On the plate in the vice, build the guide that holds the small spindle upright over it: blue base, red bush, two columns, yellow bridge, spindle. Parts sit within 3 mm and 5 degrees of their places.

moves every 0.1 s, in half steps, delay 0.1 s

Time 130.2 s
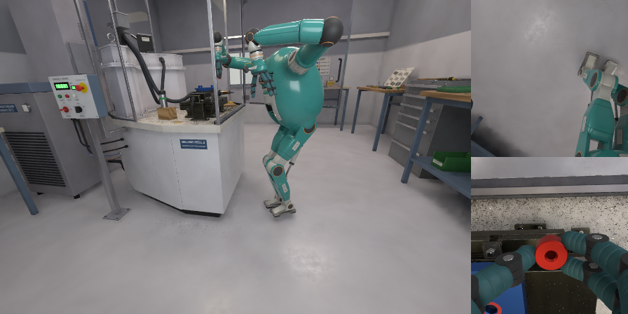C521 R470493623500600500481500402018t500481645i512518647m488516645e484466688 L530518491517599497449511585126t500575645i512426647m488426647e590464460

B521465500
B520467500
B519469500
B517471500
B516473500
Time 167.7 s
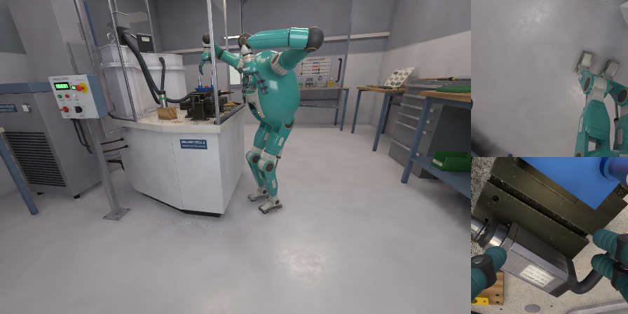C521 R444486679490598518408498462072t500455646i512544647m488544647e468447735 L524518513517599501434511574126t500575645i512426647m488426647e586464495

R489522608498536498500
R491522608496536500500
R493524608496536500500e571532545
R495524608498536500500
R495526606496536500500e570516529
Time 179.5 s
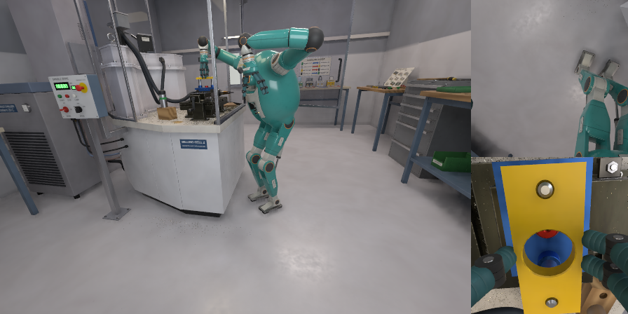C521 R443492653498600496478496402054t500464645i512535647m488535646e461445727 L524518513517599500434511574126t500575645i512426647m488426647e586464495

Rt500496500i500504500m500504500
hold
Rt500498500
R500490500t500495500i500506500m500506500
R498464500
R484446497502498504500t500496500
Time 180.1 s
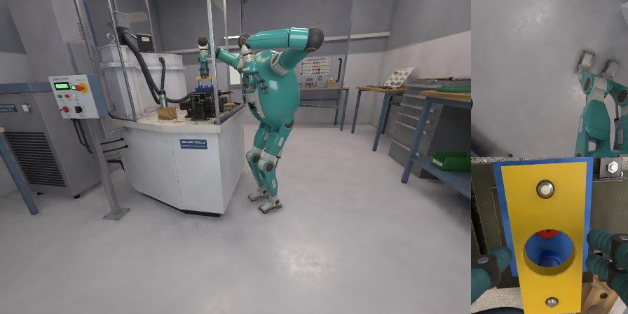C521 R442492654499600496478496402063t500459645i512539647m488539646e461445726 L524518513517599500434511574126t500575645i512426647m488426647e586464495

R452448491503492510500
R421464487505488516500
R405484484505486518500
R401500483505484520500e480496467
R401508483503484522500
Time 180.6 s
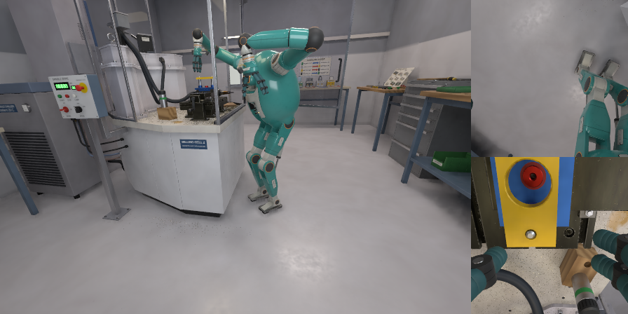C521 R427481651489599499486497401071t500455645i512544647m488543646e457443719 L524518513517599500434511574126t500575645i512426647m488426647e586464494

R401512483503486522500
R399520485503486520500
R399526485501484522500
R401528485501484522500
R405530486501486522500e483516479
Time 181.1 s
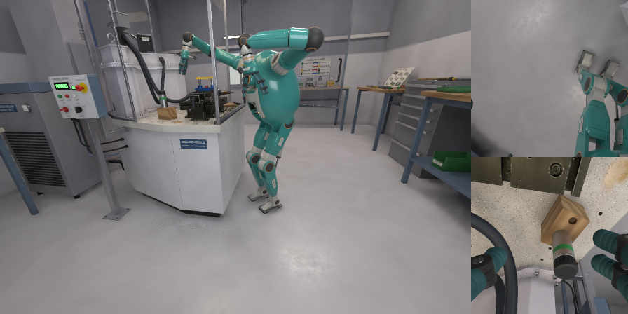C521 R400485647471596498501498400071t500455645i512544647m488543646e452445711 L524518513517599500434511574126t500575645i512426647m488426647e586464495

R405536484501486522500e481516477
R407542486499486522500e481522477
R411552486499486520500e483526481
R423558489497486518500e481532483
R448562493497490514500
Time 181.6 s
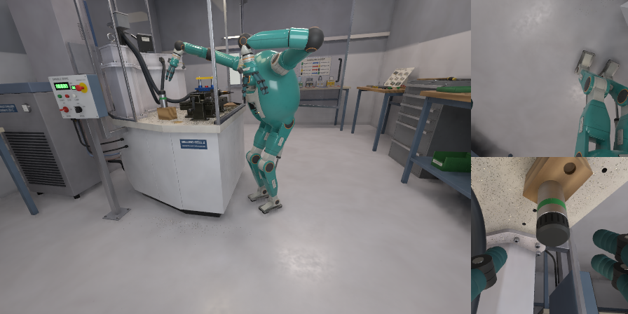C521 R374495643455589494514500401071t500455645i512544647m488543646e446451704 L524518513517599500434511574126t500575645i512426647m488426647e586464494

R474554496497494510500
R492532499
R498508500
hold
hold
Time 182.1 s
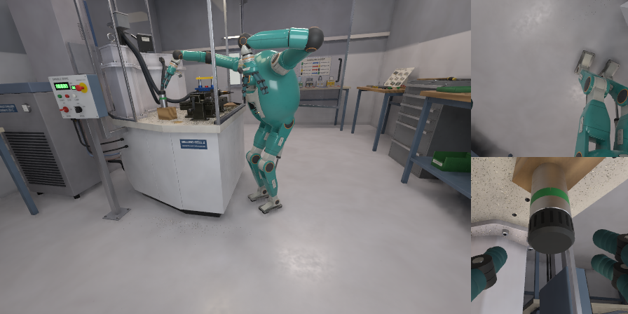C521 R366505642449585490519500402071t500455645i512544647m488543646e445456704 L524518513517599500434511574126t500575645i512426647m488426647e586464494

R480530495
R465558490
R466562492
R476546494500500502500
R490538497
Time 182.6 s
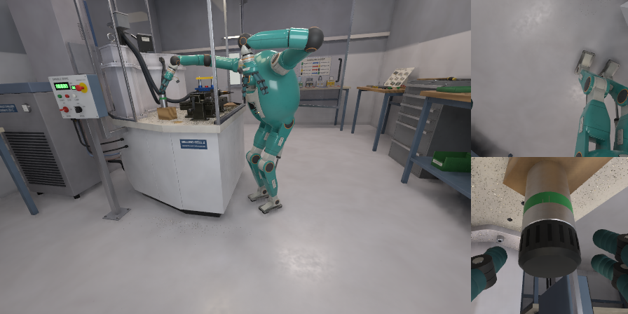C521 R360516640449585490519500402071t500455645i512544647m488543646e442461700 L524518513517599501434511574126t500575645i512426647m488426647e586464494

R498530500
R500518500
hold
hold
Rt500505500i500496500m500496500
Rt500512500i500488500m500488500
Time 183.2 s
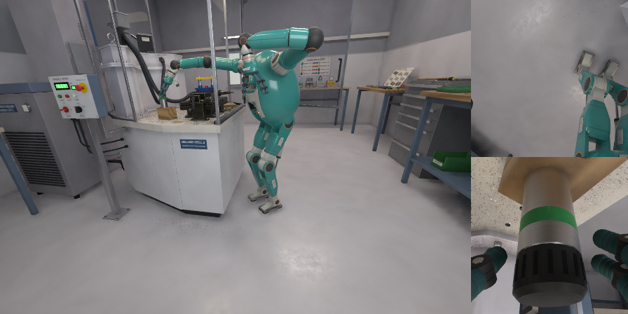C521 R359521640448585490519500402071t500455645i512544647m488543646e441464699 L524518513517599500434511574126t500575645i512426647m488426647e586464494

Rt500512500i500488500m500488500
Rt500512500i500488500m500488500
Rt500512500i500488500m500488500
Rt500502500i500499500m500499500
Rt500511497i500492498m500493498
Rt500521493i500485496m500486496
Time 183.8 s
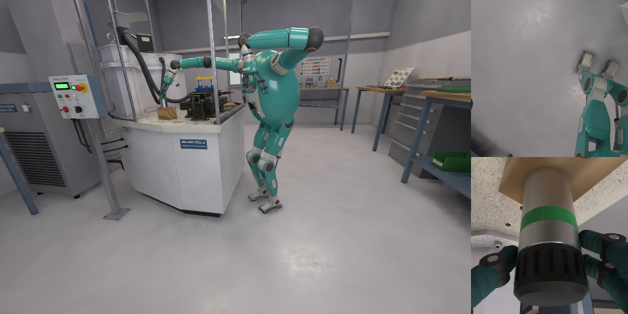C521 R359521640448585490519500402047t500467646i512531647m488531647e441464699 L524518513517599500434511574126t500575645i512426647m488426647e586464494

Rt500526491i500481495m500482495
hold
Rt500527491i500478494m500480495
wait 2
R502478498e502484498
R502452498
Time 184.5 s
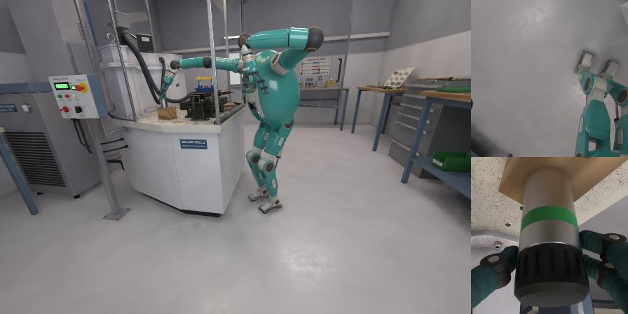C521 R359521640449585490519500402044t500469645i512531647m488529646e441464699 L524518513517599500434511574126t500575645i512426647m488426647e586464494

R500416500
R502386500
R504380500
R506384498
R514392501e511454489
